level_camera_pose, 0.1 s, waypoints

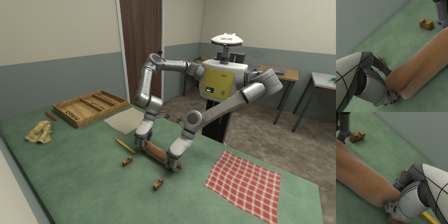R -103 563 609, 0 100 0, -52 0 -86, 3, tips 18 44 132, 23 64 135, 6 63 135, -11 60 132. L 46 563 498, 0 100 1, 68 -1 73, 6, tips 18 -47 134, 23 -79 134, 1 -60 139, -13 -68 132. Base. Camera 1410, 1 50 87, 100 -3 0
R474641402500600500448500414003t500500500i500500500m500500500r500500500 L512641375500600501568499573006t500500500i500500500m500500500r500500500 B500500500

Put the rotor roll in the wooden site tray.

R475637402500600500448500414000t502523490i499485494m500493497r500499499 L511637375500600500568500573000t504470485i500504499m504517491r501503499
